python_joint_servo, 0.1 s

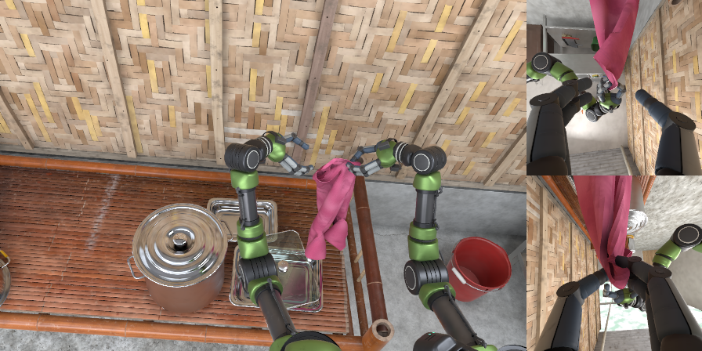R joints -10 61 82 32 -85 -135, 724 67 669, -3 82 -57, -100 -3 0, 0, tips 0 -5 142, 12 8 145, -12 6 144. L joints 19 59 89 54 -89 -142, 711 214 703, 14 -86 -48, 99 9 12, 61, tips 0 39 146, 12 -39 147, -12 -39 147. Torso joints 438. Camera -176 384 1783, 60 -3 -80, 4 -100 7
right.servo_j([-0.174, 1.062, 1.431, 0.563, -1.478, -2.362])
right.gripper.move(0.000)
right.move_thumb(0.000, -0.005, 0.142)
right.move_index(0.012, 0.008, 0.145)
right.move_middle(-0.012, 0.006, 0.144)
left.servo_j([0.328, 1.024, 1.553, 0.948, -1.545, -2.483])
left.gripper.move(0.061)
left.move_thumb(0.000, 0.039, 0.146)
left.move_index(0.012, -0.039, 0.147)
left.move_middle(-0.012, -0.039, 0.147)
torso.move(0.438)

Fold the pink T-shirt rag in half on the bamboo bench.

right.move_thumb(0.000, 0.014, 0.130)
right.move_index(0.012, -0.011, 0.136)
right.move_middle(-0.012, -0.009, 0.136)
left.servo_j([0.336, 0.849, 1.781, 0.967, -1.335, -2.492])
left.gripper.move(0.046)
left.move_thumb(0.000, 0.028, 0.144)
left.move_index(0.012, -0.030, 0.146)
left.move_middle(-0.012, -0.030, 0.146)
